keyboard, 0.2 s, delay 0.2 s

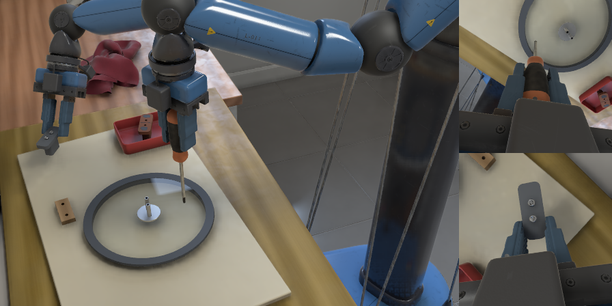R -373 720 993, -14 81 -57, -97 -1 24, 26. L -90 571 765, 0 100 0, -78 0 62, 29. Base. Camera 801, -1 62 78, 100 1 0

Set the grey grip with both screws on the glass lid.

R> x26 L> x9
